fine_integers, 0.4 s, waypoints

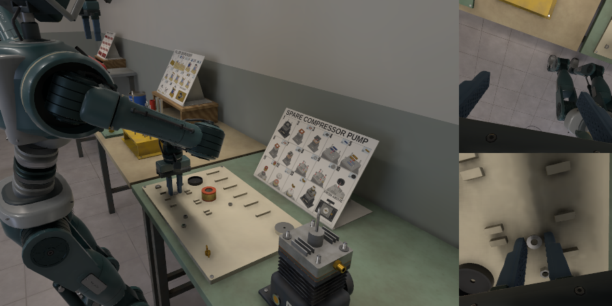R 364 -31 12, -1 0 -100, -100 9 1, 23. L 282 396 512, 0 0 -100, 0 -100 0, 110. Base. Camera -95 -960 605, 55 73 -40, 80 -60 0
36397,-3087,1215,21113,-23159,-40,2313,28236,39561,51171,31414,20,37,11000,0,0,0

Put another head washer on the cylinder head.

36445,-3202,1016,23158,-21038,-2,2326,28272,39546,51187,31418,13,33,11000,-8,-19,-1
